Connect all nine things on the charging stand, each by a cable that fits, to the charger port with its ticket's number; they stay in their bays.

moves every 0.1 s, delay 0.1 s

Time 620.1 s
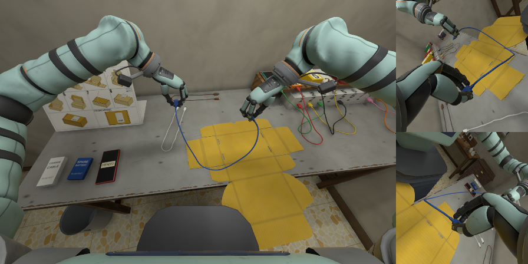C554 R540574318500600500404500472008t512528604i521547606m505549605e616544282 L481574332500600500400500495011t513474605i521450605m505450605e398547295 E500548

hold
hold
hold
B497498500
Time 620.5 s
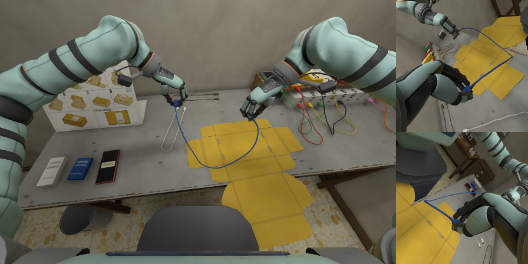C554 R540574318500600500404500472008t512528604i521547606m505549605e616544282 L481574332500600500400500495011t513474605i521450605m505450605e398547295 E500548

B488490500
L501497497 B476481501
B466473501
B460468500
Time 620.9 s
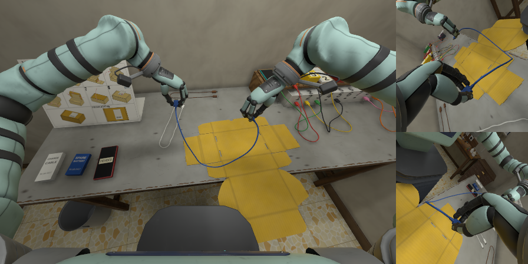C555 R540574316500600500404500472008t512528604i521547606m505549605e617544281 L481575331501600499400500495011t513474605i521450605m505450605e398546294 E500548

Lt503478492i497511496 B459467500
B463470501
B471477501
B482485500
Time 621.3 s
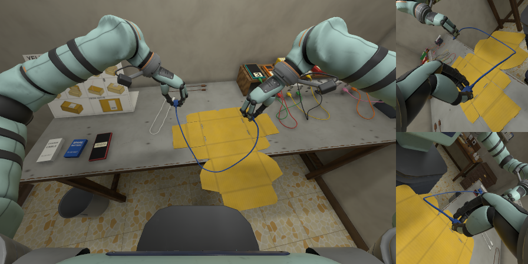C554 R539574318499600501404500472008t512528604i521547606m505549605e613545286 L480574333499600501400499495011t513474605i519450605m505450605e395547299 E500548

B493493500
B500493500
B503484500
B504473501
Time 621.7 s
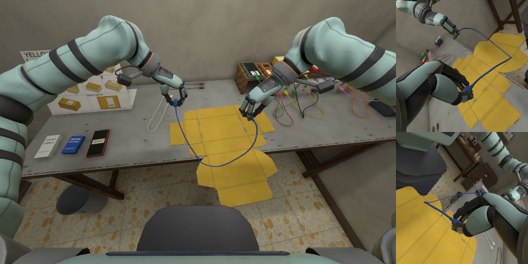C554 R540574318500600500404500472008t512528604i521547606m505549605e617545283 L481575333501600500400501494011t514474605i519450605m505451605e399547295 E500548

B504464501
B505455500
B506448500
B507443501
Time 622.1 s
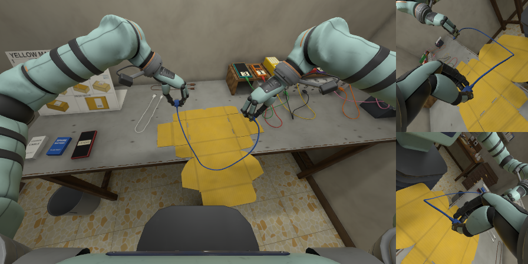C554 R540574318500600500404500472008t512528604i521547606m505549605e617545282 L481574332500600500400500495011t514474605i519450605m505451605e398547296 E500548

B507439501
B507436501
B508434501
B508436501
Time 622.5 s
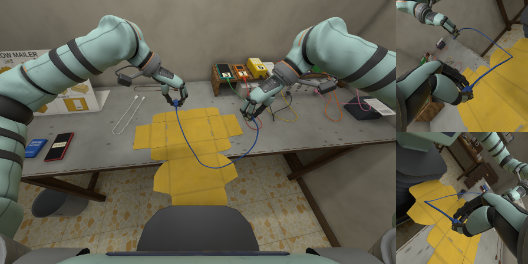C554 R540574318500600500404500472008t512528604i521547606m505549605e617544282 L481574332500600500400500494011t514474605i519450605m505451605e398547295 E500548

Lt501478491 B507439501
B506442501
B506448501
B506455500
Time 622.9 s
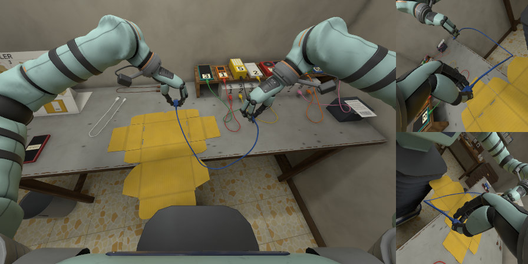C554 R539574318499600500404500472008t512528604i521547606m505549605e615544282 L480574332500600500400500494011t513474604i519450605m505450605e397547295 E500548

B504464500
B503474500
B502483500
hold
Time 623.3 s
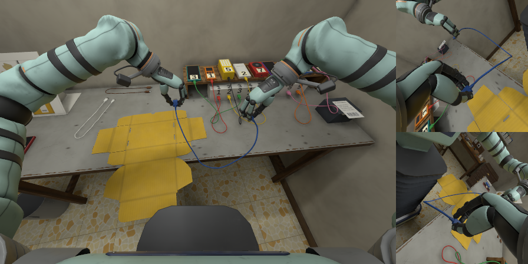C554 R539574317499600500404499472008t512528604i521547606m505549605e613544282 L480574332500600500400500494011t513474604i519450605m505450605e395547294 E500548

B504496501
B510491501
Lt500478492 B517483500
B524476500
